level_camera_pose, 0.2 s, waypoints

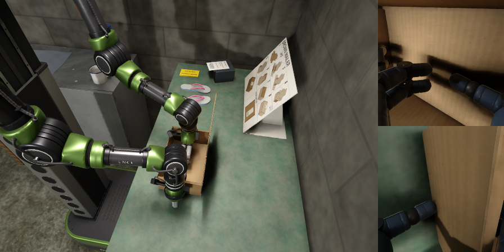R -37 794 390, 8 92 39, 16 -40 90, 21, tips 0 -14 127, 12 25 129, -12 24 129. L -13 791 511, -8 86 -51, 16 52 84, 21, tips 0 19 129, 12 -19 131, -12 -19 130. Base. Camera 804, 0 75 66, 100 0 0
R491699348508592539516460590021t500500500i500500500m500500500 L497698378492586449516552584021t500500500i500500500m500500500 B500500500

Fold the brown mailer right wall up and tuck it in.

R491695347506594533517466593037t500485502i500505501m500505501 L496700378491585448515553584033t500512505
